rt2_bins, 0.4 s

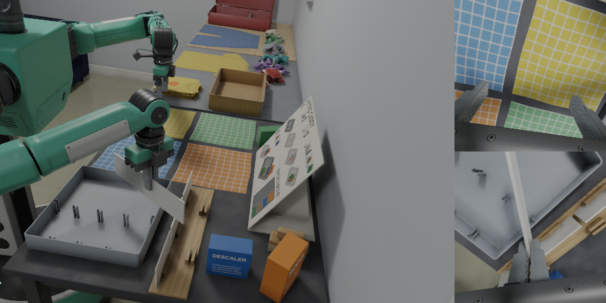R 543 -359 962, 1 -1 -100, 63 78 0, 3. L 468 178 965, 0 0 -100, 0 100 0, 110. Base. Camera 703 -1055 1523, 2 84 -53, 99 4 11

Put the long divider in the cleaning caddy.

0 93 132 126 128 129 181 255 128 128 128 128 128 128 0 128 128 128
